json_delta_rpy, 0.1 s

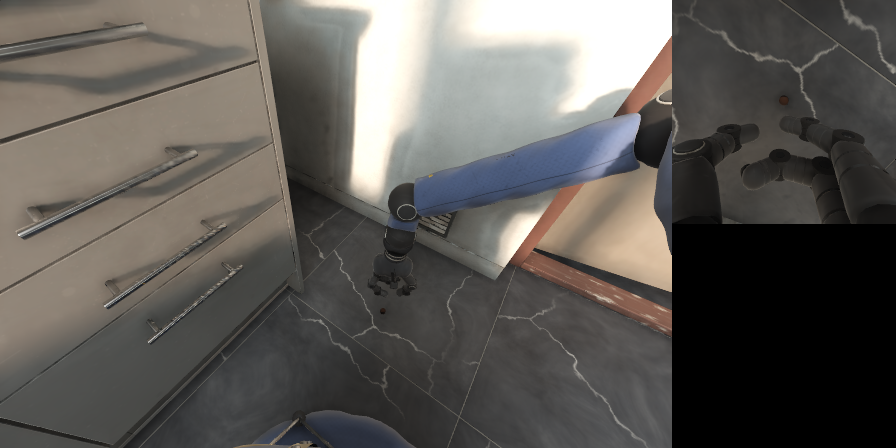R 628 -61 90, 0 1 -100, 0 100 1, 10, tips 0 -43 171, 15 3 169, -15 -25 120. Base. Head 10 45. Camera 134 12 867, 69 12 -71, 17 -99 0

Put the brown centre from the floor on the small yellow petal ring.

{"arm": {"grip": 0.31, "thumb": {"thumb_x": 0.0, "thumb_y": -5.4, "thumb_z": 3.9}, "index": {"index_x": 0.0, "index_y": 8.8, "index_z": 6.7}, "middle": {"middle_x": 0.0, "middle_y": 13.6, "middle_z": 10.8}}}
